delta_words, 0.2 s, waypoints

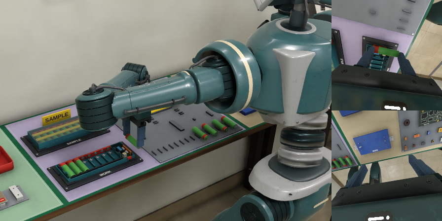R 439 713 1652, 1 100 0, 80 -1 60, 110. L -55 866 1277, 0 100 0, 60 0 -80, 63. Base. Camera 934, 2 52 86, 100 -5 0

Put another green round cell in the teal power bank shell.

L left 94 down 7 near 50 tipaway 0 close 10 B500500500
